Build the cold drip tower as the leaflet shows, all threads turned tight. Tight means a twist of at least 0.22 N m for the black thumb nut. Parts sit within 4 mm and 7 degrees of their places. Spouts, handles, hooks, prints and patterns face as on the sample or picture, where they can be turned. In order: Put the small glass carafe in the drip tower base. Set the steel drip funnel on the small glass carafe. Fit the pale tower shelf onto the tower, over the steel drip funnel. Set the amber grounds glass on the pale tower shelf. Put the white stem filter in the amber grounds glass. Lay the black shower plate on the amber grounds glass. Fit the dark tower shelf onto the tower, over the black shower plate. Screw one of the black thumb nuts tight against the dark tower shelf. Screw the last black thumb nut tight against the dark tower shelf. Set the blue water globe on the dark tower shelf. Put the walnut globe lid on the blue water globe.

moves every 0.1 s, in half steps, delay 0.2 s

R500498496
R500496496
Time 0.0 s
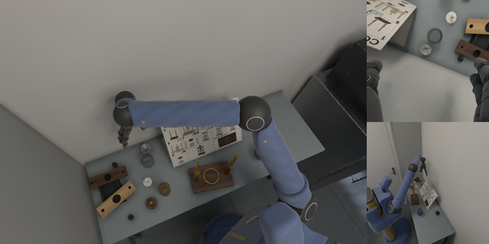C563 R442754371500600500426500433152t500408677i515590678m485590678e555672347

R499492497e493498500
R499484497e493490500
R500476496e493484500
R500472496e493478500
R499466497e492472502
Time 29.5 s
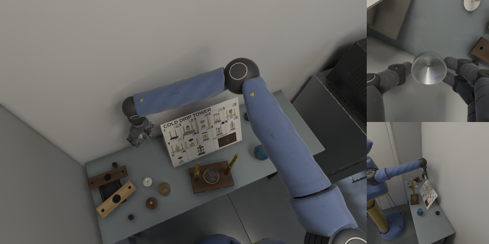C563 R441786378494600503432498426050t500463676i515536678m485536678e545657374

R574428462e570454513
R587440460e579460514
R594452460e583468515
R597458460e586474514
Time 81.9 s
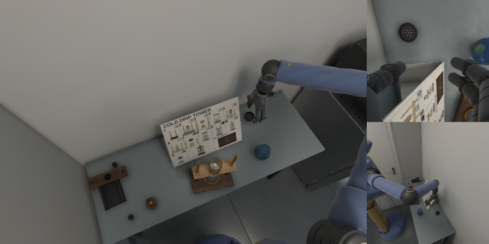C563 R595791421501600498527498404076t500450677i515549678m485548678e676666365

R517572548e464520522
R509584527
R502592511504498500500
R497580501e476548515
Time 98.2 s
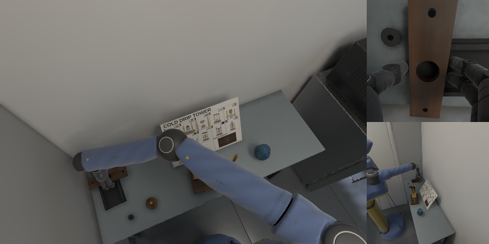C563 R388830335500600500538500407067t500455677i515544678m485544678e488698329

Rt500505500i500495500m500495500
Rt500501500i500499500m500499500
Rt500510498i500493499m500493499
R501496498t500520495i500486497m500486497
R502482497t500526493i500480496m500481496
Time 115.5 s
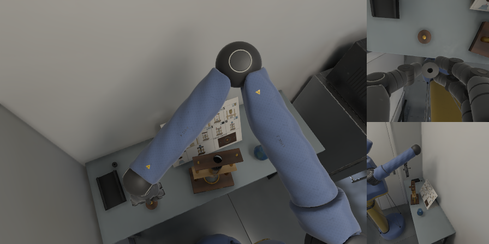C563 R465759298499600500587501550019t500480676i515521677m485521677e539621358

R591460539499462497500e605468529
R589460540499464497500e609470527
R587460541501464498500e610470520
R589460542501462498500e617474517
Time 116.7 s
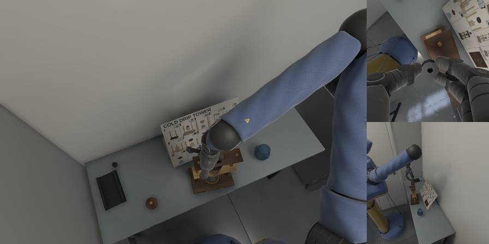C563 R526738326499600500520500598019t500479676i515521677m485521677e617608366

R594504543502464497500e625538494
R592514542502464497500e617550491
R585520538501466498500e609554489
R566526527501472498500
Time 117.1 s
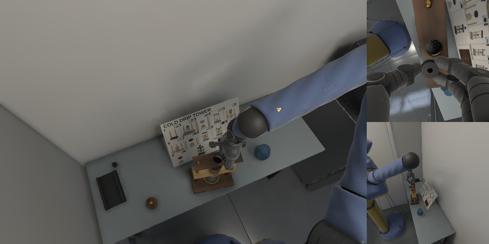C563 R546739336499600500493500600019t500479676i515521677m485521677e644616364

R540528519502480497500
R517518506502490497500
hold
R498498496
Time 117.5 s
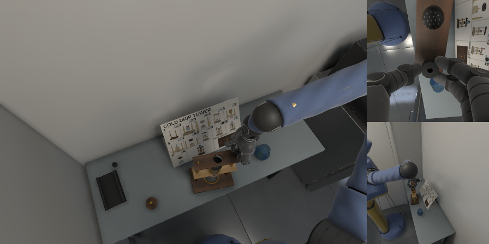C563 R557745341500600500477500597019t500479676i515521677m485521677e655623363

hold
hold
hold
R499496497
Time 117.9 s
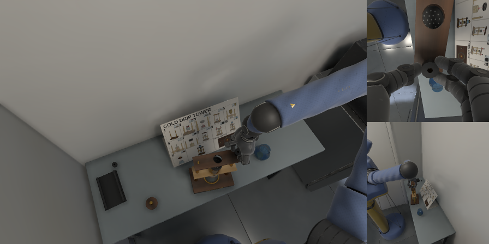C563 R557745341500600500477500597019t500479676i515521677m485521677e655623363

R498496496
hold
hold
hold
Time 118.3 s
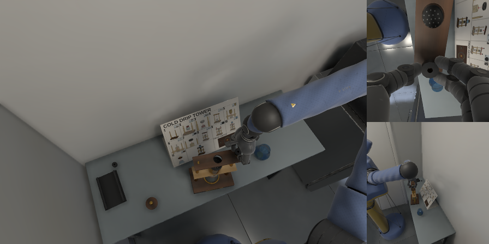C563 R557744341500600500477500597019t500479676i515521677m485521677e655623363

hold
R499500494
R500502493
R500506493
R499506494
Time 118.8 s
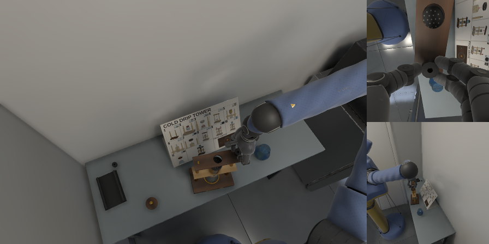C563 R557745340500600500477500597019t500479676i515521677m485521677e655623364

R499506494
R499506497
R499506497
R499506497
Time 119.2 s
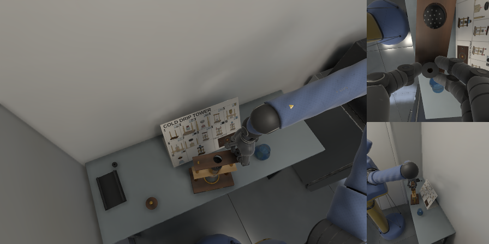C563 R557747340500600500477500597019t500479675i515521677m485521677e654624364

R500508496
R499508494
R498504496
R500496496t500514495i500489496m500488496
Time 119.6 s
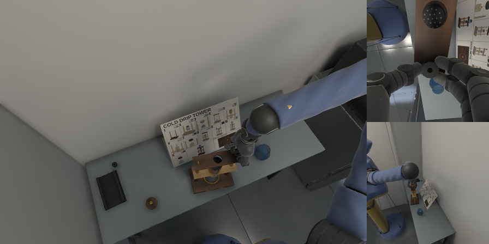C563 R557749340500600500477500597019t500479676i515521677m485521677e653625365

hold
hold
hold
hold
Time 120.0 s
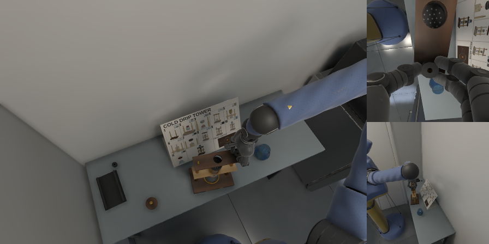C563 R557749340500600500477500597019t500479676i515520677m485521677e654625365

hold
R498498496500526500500
R496498495500556500500
R496498495500576500500e506502499
R496498495500590500500
R496498495500596500500
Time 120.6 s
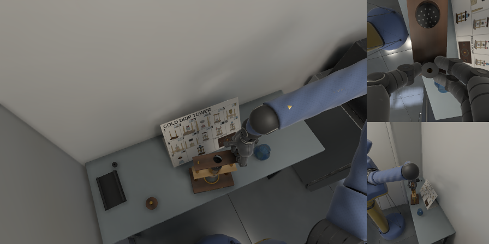C563 R556749340500600500504500600019t500479676i515520677m485521677e653625365

R497498498500596500500e507506500
R497498498500594500500t500512495i500490496m500489496
R497498498500596500500e506506499
R497498498500596500500
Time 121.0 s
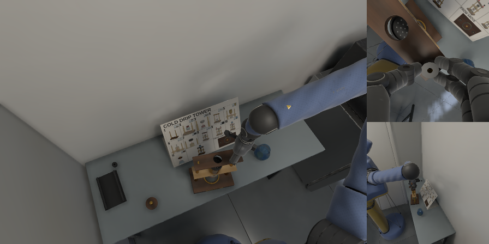C563 R556749340500600500568500574019t500479676i515520677m485521677e653625365

R497498498500596500500t500514495e508506498
R498498499500596500500t500515494i500488496m500487496
R498498499500596500500e510508499
R498498499500596500500
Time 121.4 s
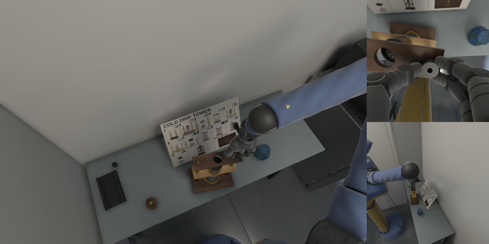C563 R556749341500600500599500511019t500479676i515521677m485521677e653625365

R499498497501596498500e509506501
R499498497500596500500
R499498497500596500500e511508498
R501498498500596500500t500514494i500489497m500488496
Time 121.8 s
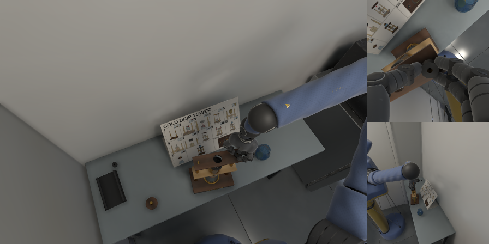C563 R556749341500600500583500443019t500479676i515520677m485520677e653626365

R501498498501596498500e510506499
R501498498500596500500
R500498496500596500500e514506497
R502498497500596500500
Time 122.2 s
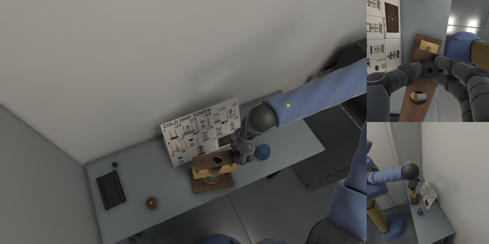C563 R556749342500600500525500403019t500479676i515520677m485520677e654626365

R500498496501596498500t500513495i500491497m500489496e512504500
R500498496501596498500
R500498496500596500500e511510498
R500498496502596501500
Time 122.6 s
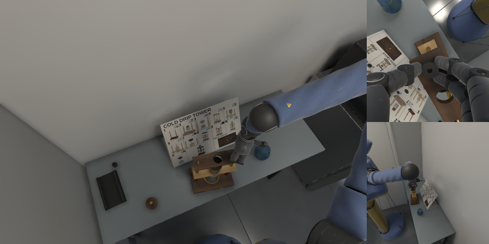C563 R557749342500600500455500411019t500479676i515520677m485520677e654626365

R500498496502596501500e511506498
R500498496500596500500
R500498496500596500500e511508498
R500498496500596500500
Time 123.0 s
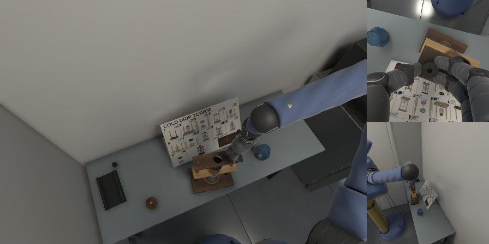C563 R557749341500600500407500462019t500479676i515520677m485520677e655626365

R499498494500596500500e508506498
R499498494500596500500
R499498494500594500500e504504498
R499498494500584500500
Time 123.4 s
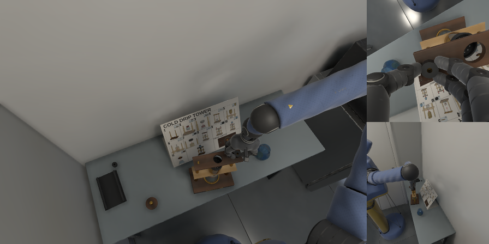C563 R557749341500600500405500532019t500479676i515520677m485520677e655626365

R499498494500564500500
R499498494500536500500
hold
hold
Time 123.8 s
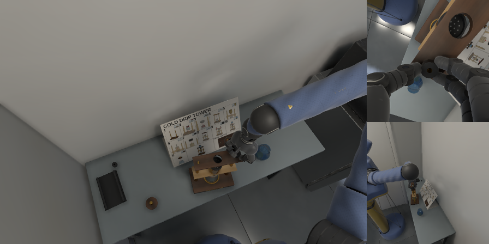C563 R557749340500600500436500577019t500479676i515520677m485520677e655626365

Rm500490497
R500498496501498498500t500506498i500496499m500495499
R500498496501496498500t500499500i500501500m500501500
R499498494500494500500t500498500i500501500m500501500
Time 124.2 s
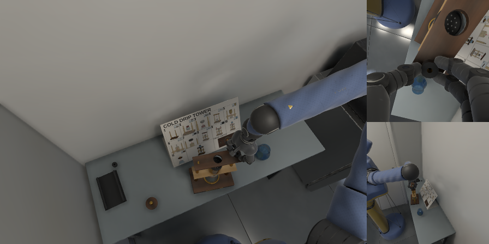C563 R557749340500600501437500578019t500479676i515521677m485521677e654626365

R499498497500490500500t500497500i500502500m500502500
R499498497500470500500t500497500i500503500m500503500e508504498
R499498497500446500500t500497500i500504500m500504500
R499498497500424500500e511506498
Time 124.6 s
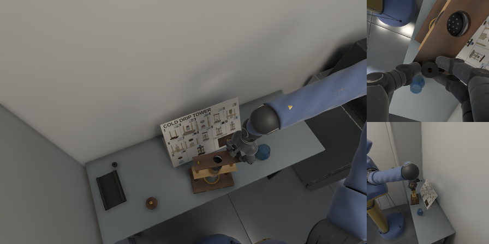C563 R557749341500600501429500570025t500476676i515523677m485523678e654626365

R501498498500412500500t500498500
R500498500500406500500t500498500i500501500m500502500e511508498
R500498500500406500500t500498500i500501500
R498498499500406500500e508506498
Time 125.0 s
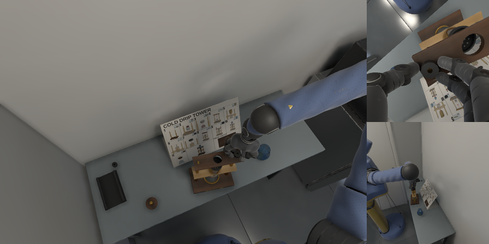C563 R557749341500600500401500515031t500473676i515526677m485526678e655626365

R498498499500404500500t500499500
R497496498501404498500i500501501e503506502
R497496498500404500500e506504499
R496498500500406500500
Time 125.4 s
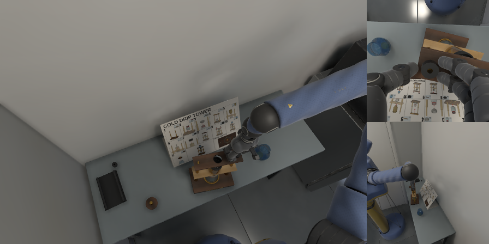C563 R557749341500600500411500455033t500472676i515527677m485527678e655626365

R497498498500406500500e506510502
R498498496500404500500e507506500
R497496498502404501500
R497496498502404501500e506506499
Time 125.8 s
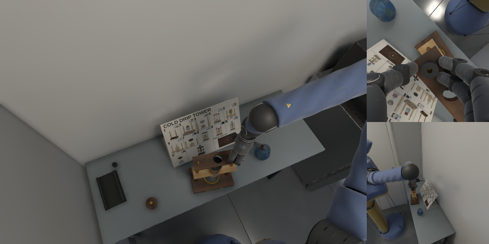C563 R557749342500600500470500404034t500471676i515528678m485527678e654626365

R496498495500406500500
R496498495500406500500e504504500
R496498495500404500500
R496496495500404500500e506504499
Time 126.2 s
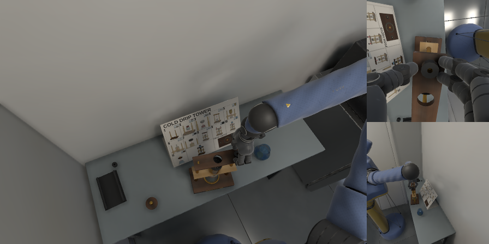C563 R556749342500600500539500408034t500471676i515528678m485527678e653626365

R499498494500404500500
R499496494502406501500e508504498
R498496492502406501500
R498498492500406500500e507504500
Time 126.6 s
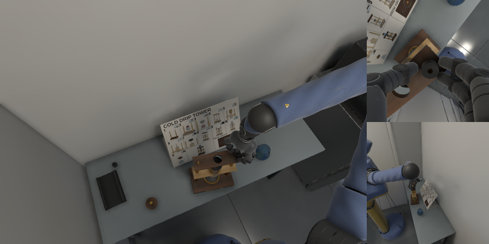C563 R556749341500600500590500457034t500471676i515528678m485527678e653626365

R499498494500404500500
R499496494500404500500e511506498
R500498493500404500500
R502498494500406500500e510506499
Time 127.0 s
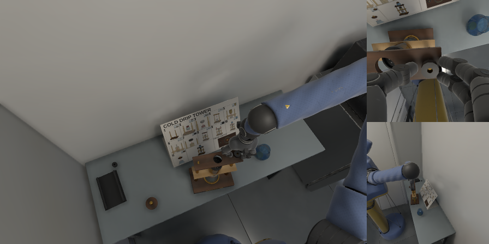C563 R556749341500600500596500526034t500471676i515528678m485527678e652625366

R500498496500406500500
R500496496500404500500e511506498
R502498494500404500500
R502496494500406500500e515506498
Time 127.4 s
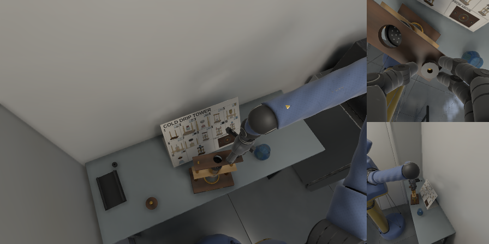C563 R556749340500600500556500583034t500471676i515528678m485527678e652625366

R502498497500408500500
R502498497500418500500e513508499
R502498497500434500500
R500496496500464500500
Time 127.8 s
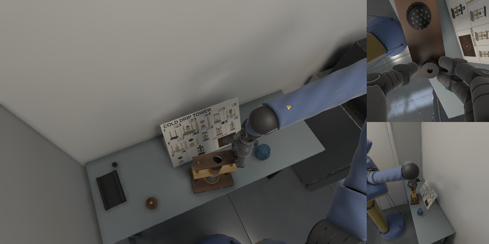C563 R557749340500600500493500600034t500471676i515528678m485527678e653626365

hold
hold
R499498497500500500500
hold
Rt500504501i500494500m500496501
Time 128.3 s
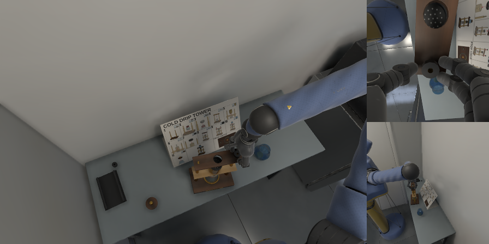C563 R557749340500600500476500597034t500471676i515528678m485527678e654626365

R497496498
R496496500502502501500t500504500i500494500m500495500
Rt500501500i500498500m500498500
R499498497500502500500t500509497i500493498m500493498
Rt500518493i500486495m500486495
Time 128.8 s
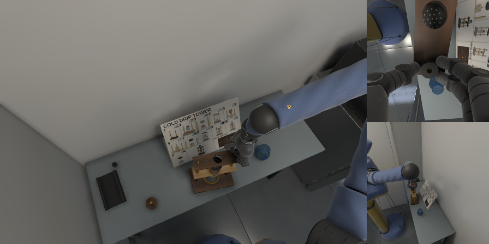C563 R556749340500600500477500597025t500475677i515522678m485523678e654626365

R498498496500508500500t500526489i500480492m500480492
R498496496500532500500t500523490i500482493m500484494e507502497
R497496498500556500500t500522491
R497496498501576498500t500520492i500484494m500486495e504504500
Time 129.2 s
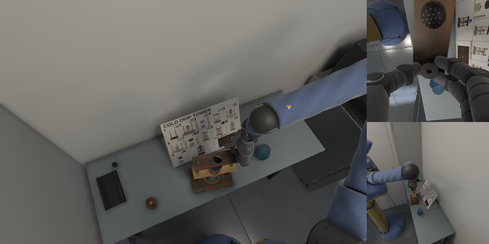C563 R556749340500600500483500599019t500479676i515520678m485519677e654626365

R497496498501590498500t500518493i500485495m500487496e504504500
R497496498500596500500i500486495m500488496
R498496499500596500500t500517493e513506499
R498496499500594500500t500516494i500487495m500488496
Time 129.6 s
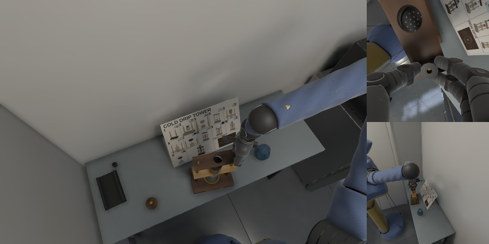C563 R556749340501600500541500591019t500478676i515520678m485520677e653626366

R498496499500594500500m500489496e509504496
R498496499500594500500t500515494
R498496499501594498500i500488496m500490496e507506500
R501496498501596498500
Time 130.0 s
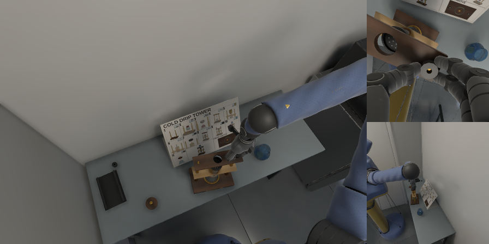C563 R556749341500600500590500543019t500478676i515520678m485520677e653626366

R499496497501596498500e510504499
R501496498502596501500
R501496498502596501500e515504495
R501496498500594500500
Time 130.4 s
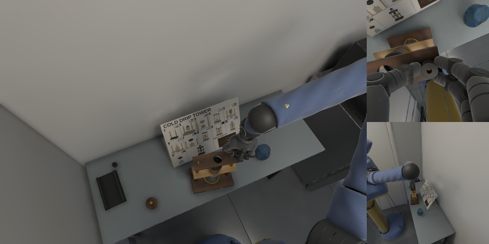C563 R556749341501600500596499474019t500478676i515520678m485520677e653626366

R501496498500594500500e507508497
R501496498500596500500
R500494496500594500500e511506498
R500494496500594500500
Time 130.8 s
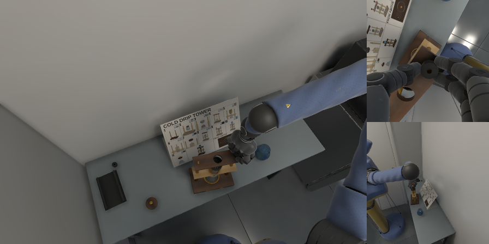C563 R556749342500600500556500417019t500478676i515520678m485520677e654626365

R500496496500596500500e509504496
R500494496500596500500
R500494496500594500500e512504496
R500496496500594500500
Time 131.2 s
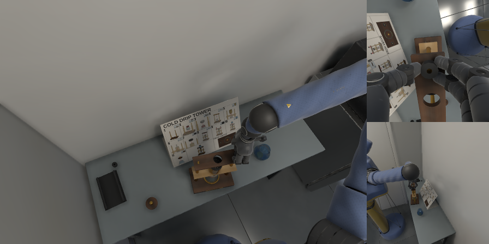C563 R556749342500600500489500401019t500478676i515520678m485520677e654626365

R499494494500596500500
R499494494500596500500e508506498
R499494494500596500500
R499494494500594500500e509504496
